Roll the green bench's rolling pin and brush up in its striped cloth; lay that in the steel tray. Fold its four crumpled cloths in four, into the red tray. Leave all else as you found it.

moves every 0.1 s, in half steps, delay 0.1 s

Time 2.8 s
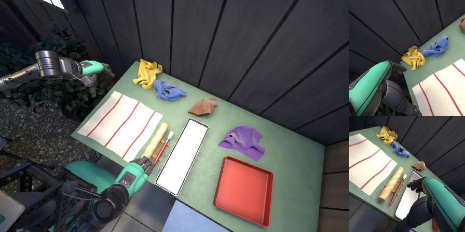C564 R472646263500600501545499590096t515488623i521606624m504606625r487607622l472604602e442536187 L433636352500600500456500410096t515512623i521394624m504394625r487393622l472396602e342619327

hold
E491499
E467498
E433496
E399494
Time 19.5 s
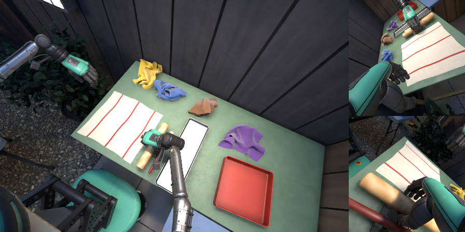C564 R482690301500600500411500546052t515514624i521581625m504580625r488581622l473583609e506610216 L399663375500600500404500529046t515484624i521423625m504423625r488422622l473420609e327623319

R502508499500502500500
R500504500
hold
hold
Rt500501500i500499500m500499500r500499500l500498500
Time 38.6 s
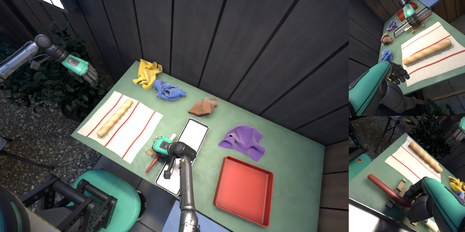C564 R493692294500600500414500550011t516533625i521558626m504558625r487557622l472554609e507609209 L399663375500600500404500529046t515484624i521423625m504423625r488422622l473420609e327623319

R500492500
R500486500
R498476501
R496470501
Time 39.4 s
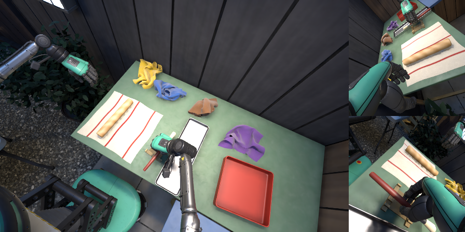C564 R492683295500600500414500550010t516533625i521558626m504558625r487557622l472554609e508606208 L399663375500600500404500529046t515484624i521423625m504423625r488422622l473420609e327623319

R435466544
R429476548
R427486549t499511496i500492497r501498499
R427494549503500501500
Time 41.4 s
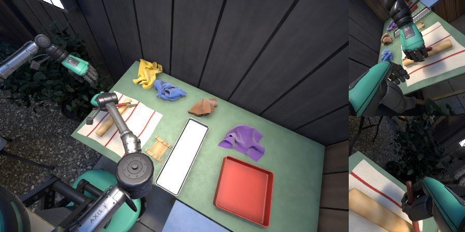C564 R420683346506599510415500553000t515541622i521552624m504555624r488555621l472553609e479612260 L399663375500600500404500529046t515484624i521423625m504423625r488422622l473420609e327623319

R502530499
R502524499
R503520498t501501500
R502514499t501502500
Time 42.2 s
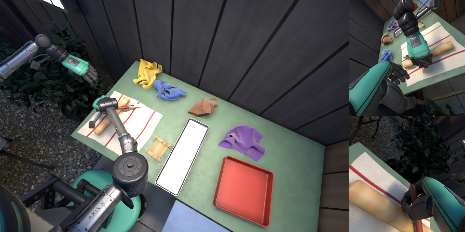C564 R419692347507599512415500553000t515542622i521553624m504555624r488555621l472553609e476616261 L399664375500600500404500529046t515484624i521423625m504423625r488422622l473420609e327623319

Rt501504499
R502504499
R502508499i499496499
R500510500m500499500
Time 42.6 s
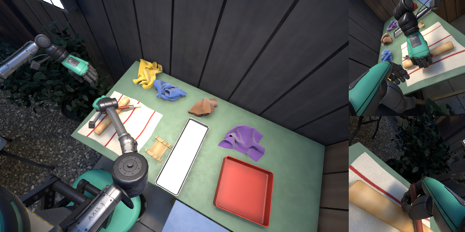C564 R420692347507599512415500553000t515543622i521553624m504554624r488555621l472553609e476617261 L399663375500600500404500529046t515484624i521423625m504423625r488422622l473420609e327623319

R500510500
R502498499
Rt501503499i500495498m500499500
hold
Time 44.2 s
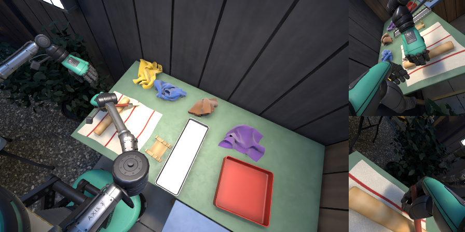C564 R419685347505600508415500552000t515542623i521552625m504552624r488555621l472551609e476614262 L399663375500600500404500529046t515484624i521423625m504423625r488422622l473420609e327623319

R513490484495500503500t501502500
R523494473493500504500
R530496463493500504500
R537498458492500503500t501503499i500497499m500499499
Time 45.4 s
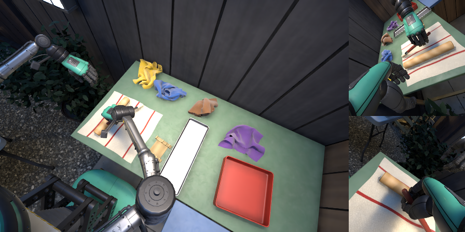C564 R436684328500600501415499552000t515542623i521551625m504551624r488555621l472552609e494613245 L399663375500600500404500529046t515484624i521423625m504423625r488422622l473420609e327623319

R512516489l501499500
R510522493
R510526493t502507498
R507526496i499494498l500499500
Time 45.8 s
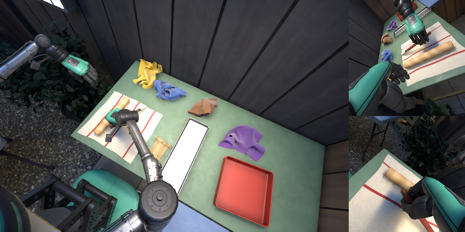C564 R439687326500600500415500552000t515542623i521551625m504551624r488555621l472553609e495614243 L399663375500600500404500529046t515484624i521423625m504423625r488422622l473420609e327623319

R505524497
R502518499m500499500
R500512500t501508497i500493497m500498499
R500508500
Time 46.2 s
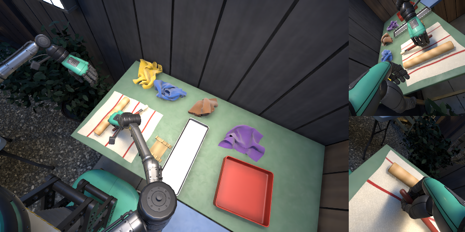C564 R440692325500600500415500552000t515542623i520552625m504551625r488555621l472552610e494616242 L399663375500600500404500529046t515484624i521423625m504423625r488422622l473420609e327623319

hold
hold
hold
R499502498t501504499i499497499m500499500
R500504500t500499500i499500500m500500501
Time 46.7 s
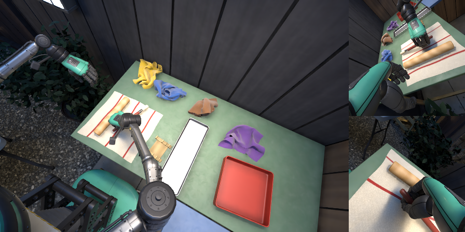C564 R440693325500600500415500552000t515543623i521551625m504550624r488555621l472552609e494617242 L399663375500600500404500529046t515484624i521423625m504423625r488422622l473420609e327623319

R500504500i500501500m500501500r500501500l500501500
R500502500t500499500i501501500m500502500r500502500l500502500
Rt500498500i501502500m500503500r500503500l500503500
Rt500497500i500503500m500504500r500504500l500504500
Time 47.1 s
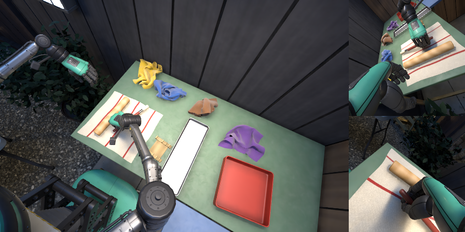C564 R440694325500600500415500552000t514541623i522553625m504552624r488556621l472553609e493617242 L399664375500600500404500529046t515484624i521423625m504423625r488422622l473420609e327623319

Rt500491500i500510500m500510500r500509500l500511500
Rt501485501i500514500m500515500r500512500l501512500
Rt501486501i500513500m500513501l500513500
R500498500m500508501l500508500
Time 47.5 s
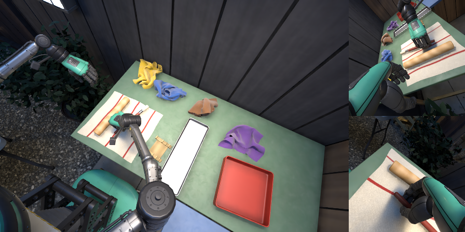C564 R440694325500600500415500552015t514532624i522562625m504562624r488565621l472563610e493617242 L399663375500600500404500529046t515484624i521423625m504423625r488422622l473420609e327623319

R501490502t500497500l500505500
R504482502
R507474507
R510472510
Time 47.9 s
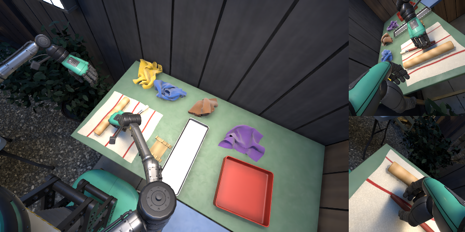C564 R441692325500600500415500552031t515524624i522570625m504569625r488570621l473572610e494616242 L399664375500600500404500529046t515484624i521423625m504423625r488422622l473420609e327623319

R512478518500502500500
R519488524500504500500
R522494529500506500500
R525496534499506498500
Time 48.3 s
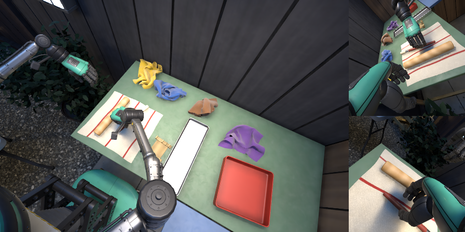C564 R444688329500600500416500554031t515524624i522570625m504569625r488570621l473572610e494615243 L399663375500600500404500529046t515484624i521423625m504423625r488422622l473420609e327623319

R529496539499506498500
R531496542500506500500
R531498542500506500500
R530498540502506499500
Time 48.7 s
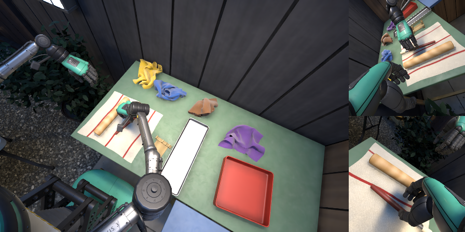C564 R449687336500600500418500557031t515524624i522570625m504569625r488570621l473572610e491615248 L399663375500600500404500529046t515484624i521423625m504423625r488422622l473420609e327623319

R525498534
R519498524500502500500
R511500512500502500500
R503498505
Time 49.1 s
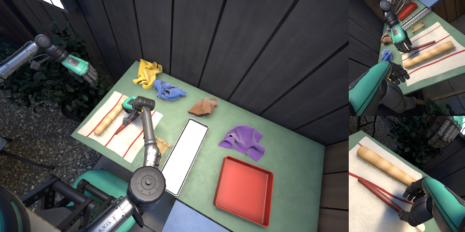C564 R454687343500600500420500559031t515524624i522570625m504569625r488570621l473572610e487615252 L399664375500600500404500529046t515484624i521423625m504423625r488422622l473420609e327623319

hold
hold
Rt500499500i499502500
Rt500492502i499510502m500494497r500497499
Rt500480502i497521502m501481480r501481487l502488496
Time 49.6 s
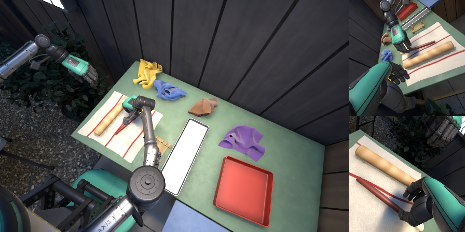C564 R455687344500600500420500560032t515523624i521571626m504569625r488570621l473572610e486615252 L399663375500600500404500529046t515484624i521423625m504423625r488422622l473420609e327623319

Rt500472500i495529499m502474460r501473470l505474483
Rt500473497i495524496m502482459r502476455l507468461
Ri497514496m501494475r501490461l504482460
Rm501500488r501498481l501494473
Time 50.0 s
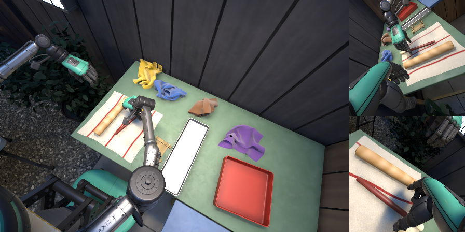C564 R455687344500600500420500560064t515493624i516602625m506543582r490540581l479539580e486615252 L399663375500600500404500529046t515484624i521423625m504423625r488422622l473420609e327623319

Rm500501494l500500490
Rr500500498
Rm500500499r500500498l500500498
Rr500500498
Rr500500498l500500498
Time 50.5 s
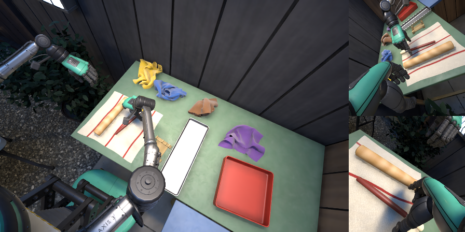C564 R455687344500600500420500560070t515488623i515602625m506543574r490540568l479538562e486615252 L399664375500600500404500529046t515484624i521423625m504423625r488422622l473420609e327623319

hold
Rl500501499
Rl500501499
R500500500t500509501i499494500
R502502499t500515501i499489500
R501504497500502500500t500514499i500488499
R501506494500504500500t500511494i500488491
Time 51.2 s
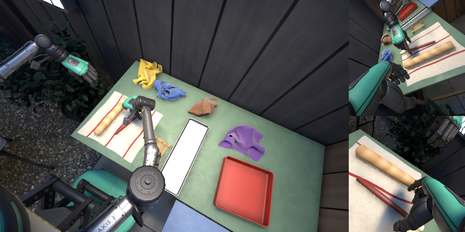C564 R455687344500600500420500560054t515500624i515593625m506543574r490540566l478539560e486615252 L399664375500600500404500529046t515484624i521423625m504423625r488422622l473420609e327623319

R500506493500504500500t500511487i501487483
R500506493500506500500t501511485i501489485
R500508493500506500500t501509488i501491491
R502510492500506500500t501511494i501490498
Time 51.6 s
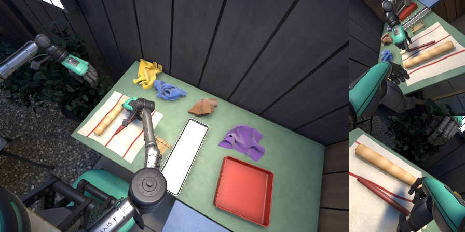C564 R455689342500600500422500563031t516515610i516577609m506543574r490540566l478539560e487616251 L399663375500600500404500529046t515484624i521423625m504423625r488422622l473420609e327623319

R502508492500504500500i501495500
R502508492500504500500t501504499i501495500
R501506494500504500500t500501500
R499504496i500498500
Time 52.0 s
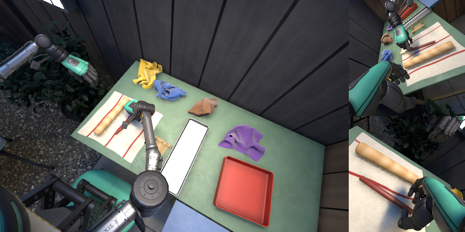C564 R455691341500600500424500565018t517523606i517569608m506543574r490540566l478539560e489616249 L399663375500600500404500529046t515484624i521423625m504423625r488422622l473420609e327623319

R501500497500502500500t500502500
Rt500500499i500498499
Rt501503499i501496499m500500498r500501498l501500498
Rt501500500i500499500m500501500r500501500l501500500
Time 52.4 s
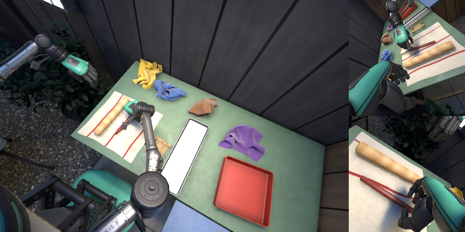C564 R455691340500600500425500566016t517524606i517567607m506543574r490540566l478539560e489616249 L399663375500600500404500529046t515484624i521423625m504423625r488422622l473420609e327623319

Rt500503500i500498500m500500499r500500499l500500499
R498506501t500501501i499502501m500500501r500500501l500500501
R498518501
R498528501
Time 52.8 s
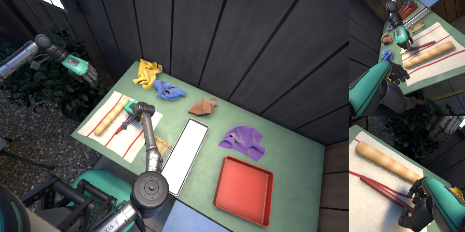C564 R455692341500600500425500566013t517527606i517566608m506543574r490540566l479539559e489617249 L399663375500600500404500529046t515484624i521423625m504423625r488422622l473420609e327623319

R497530502i500501500
R497522502
R498510501
hold
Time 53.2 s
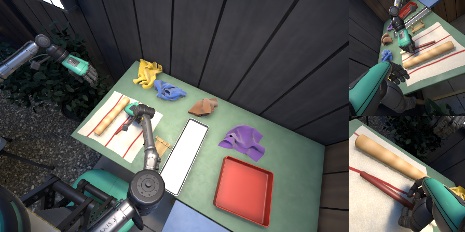C564 R455697341500600500425500566014t517526607i517568608m506544574r490540566l479539560e486619250 L399664375500600500404500529046t515484624i521423625m504423625r488422622l473420609e327623319

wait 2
R500502500
R500504500
R499506498
R502506499
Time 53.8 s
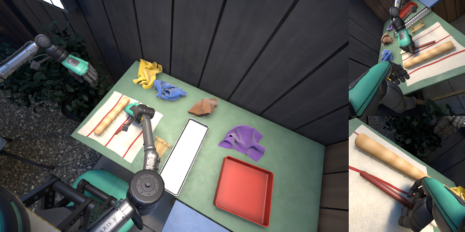C564 R455698341500600500425500566014t517526607i517568608m506544574r490540566l479539560e486620250 L399663375500600500404500529046t515484624i521423625m504423625r488422622l473420609e327623319

R502508499
R500508500
R499506498
R499506498
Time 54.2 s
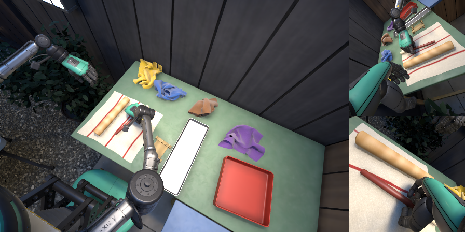C564 R455700341500600500425500566014t517526607i517568608m506544574r490540566l479539560e485621250 L399663375500600500404500529046t515484624i521423625m504423625r488422622l473420609e327623319

R501508497
R500498500
hold
R500500500
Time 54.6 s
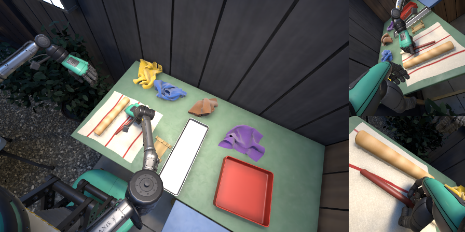C564 R455700341500600500425500566014t517527607i517567607m506543574r490540566l479539560e485621250 L398663375500600500404500529046t515484624i521423625m504423625r488422622l473420609e327623319

hold
hold
hold
hold
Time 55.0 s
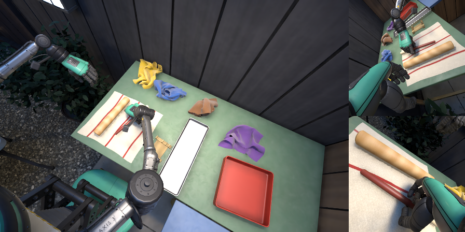C564 R455700341500600500425500566014t517526607i517567608m506543574r490540566l479539560e485621250 L399663375500600500404500529046t515484624i521423625m504423625r488422622l473420609e327623319

R500498500t500503500i500497500
Rt500505500i500495500
hold
Ri500495500
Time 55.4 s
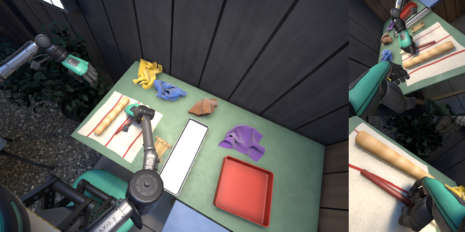C564 R455700341500600500425500566011t517529607i517565608m506543574r490540566l479539560e485621250 L399664375500600500404500529046t515484624i521423625m504423625r488422622l473420609e327623319

Rt500502500i500495500
Ri500495500
Ri500499500
Rt501501498i501497498m500500499r500500499l500500499
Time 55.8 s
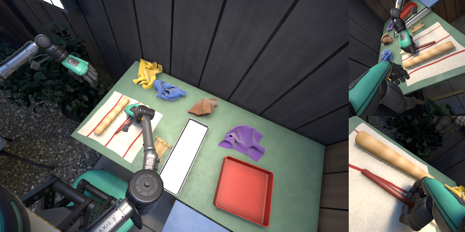C564 R455700341500600500425500566005t517532607i518560608m506543574r490540566l479539560e485621250 L399663375500600500404500529046t515484624i521423625m504423625r488422622l473420609e327623319

Rt501504498i501495498m500500497r500500497l500500497
Ri501495498l501500497
Rm500500497r500500497
Ri501495498m500500497r500500497l501501498
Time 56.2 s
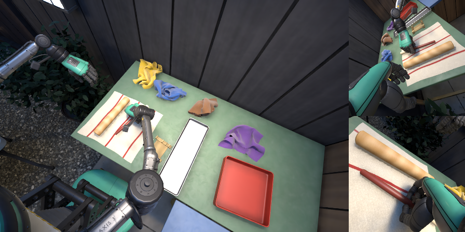C564 R455700341500600500425500566004t518532606i518559608m506544572r490540564l479539558e485621250 L399664375500600500404500529046t515484624i521423625m504423625r488422622l473420609e327623319

R500496500t500504498m500500497r500500497l500500498
R500494500m500500497r500500497l500500498
R502490499m500500497r500500497l500500498
R501488497
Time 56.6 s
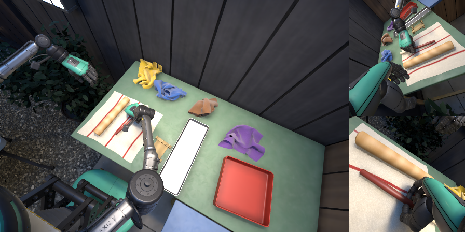C564 R455699341500600500425500566004t518533606i519559608m506544568r490540561l479539555e485620250 L399664375500600500404500529046t515484624i521423625m504423625r488422622l473420609e327623319

R500486500m500501498r500501498l500501498
R498484501
R498482501
R500482500m500500499r499502499l500501500
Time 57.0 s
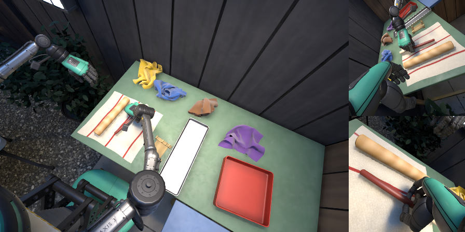C564 R455697341500600500425500566004t518533606i519559608m506544565r490541558l479540553e487619250 L399663375500600500404500529046t515484624i521423625m504423625r488422622l473420609e327623319

R502484499
R502486499
R500490500
R500492500
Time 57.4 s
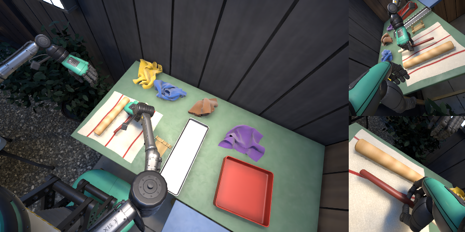C564 R455693341500600500425500566004t518533606i519559608m506544564r490542557l478541552e488618249 L399664375500600500404500529046t515484624i521423625m504423625r488422622l473420609e327623319

hold
hold
hold
R496494501
R491486501
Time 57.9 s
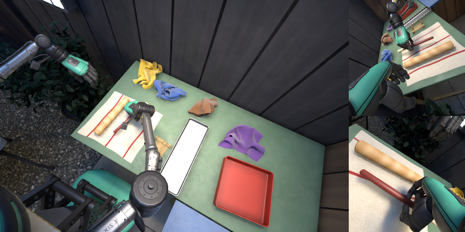C564 R455692341500600500425500566004t518533606i519559608m506544564r490543557l478541552e488617249 L399664375500600500404500529046t515484624i521423625m504423625r488422622l473420609e327623319

R485476503500498500500
R481472503500496500500
R472474505500496500500
R465478505500496500500
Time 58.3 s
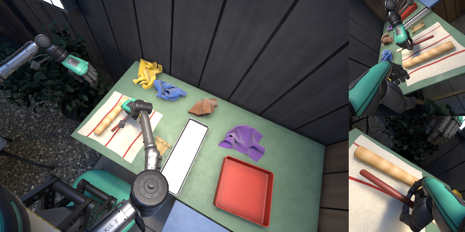C564 R452688342500600500424500565004t518533606i519559608m506544564r490543557l478541552e489615250 L399663375500600500404500529046t515484624i521423625m504423625r488422622l473420609e327623319

R455486509500494500500
R447494512500494500500
R438500515500494500500
R432500517502494499500
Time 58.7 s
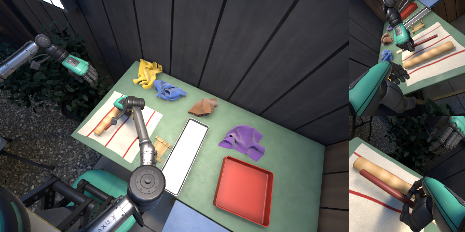C564 R444686343500600500422500563004t518533606i519559608m506544564r490543557l478541552e486614253 L399663375500600500404500529046t515484624i521423625m504423625r488422622l473420609e327623319

R427498518502492499500
R427498518501492502500
R431498520501492502500
R436500519500494500500
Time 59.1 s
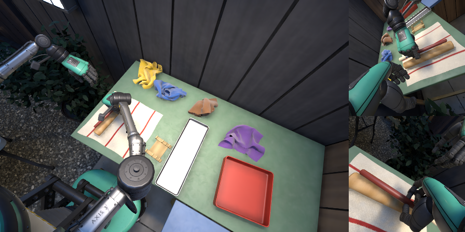C564 R431686347500600500419500559004t518533606i519559608m506544564r490543557l478541552e478615260 L399664375500600500404500529046t515484624i521423625m504423625r488422622l473420609e327623319

R442502518
R448508516500498500500
R457516515
R467522512
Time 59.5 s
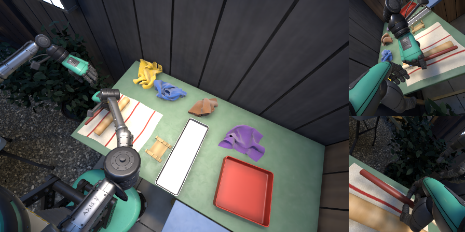C564 R417687351500600500417500556004t518533606i519559608m506544564r490543557l478541552e469616266 L399664375500600500404500529046t515484624i521423625m504423625r488422622l473420609e327623319

R481524508
R492524503502500499500
R500524500
R501526497
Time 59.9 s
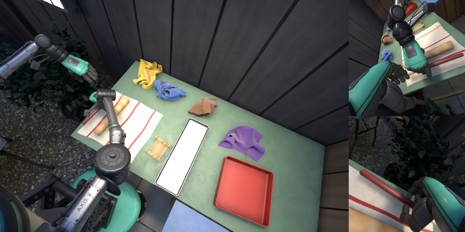C564 R412691353500600500417500556004t518533606i519559608m506544564r490543557l478541552e462618268 L399664375500600500404500529046t515484624i521423625m504423625r488422622l473420609e327623319

R502524499
R500520500
R500516500
R498512501
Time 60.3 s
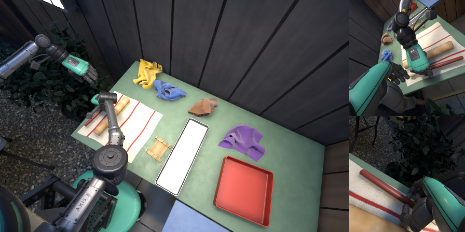C564 R412697353500600500417500555004t518533606i519559608m506544564r490543557l478541552e460621267 L399664375500600500404500529046t515484624i521423625m504423625r488422622l473420609e327623319

hold
R500500500
hold
hold
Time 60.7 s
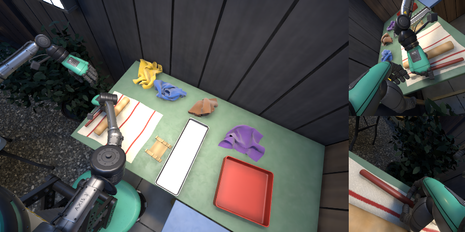C564 R412698353500600500417500555004t518533606i519559608m506544564r490543557l478541552e458621267 L399664375500600500404500529046t515484624i521423625m504423625r488422622l473420609e327623319

R502498499
R505498497
R507500496
R509500496
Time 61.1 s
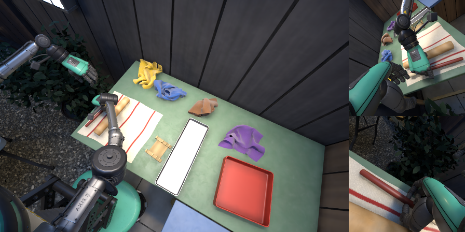C564 R413698353500600500417500556004t518533606i519559608m506544564r490543557l478541552e459621267 L399664375500600500404500529046t515484624i521423625m504423625r488422622l473420609e327623319

R510500493
R512498492
R513500494
R513500494
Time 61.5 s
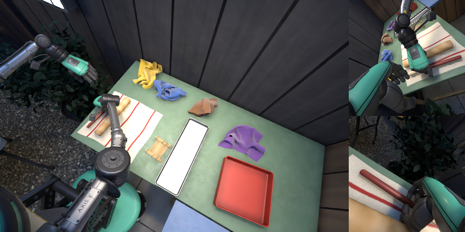C564 R415698352500600500417500556004t518533606i519559608m506544564r490543557l478541552e462621266 L399664375500600500404500529046t515484624i521423625m504423625r488422622l473420609e327623319

R513500494
R511498495
R508498494
R510500493
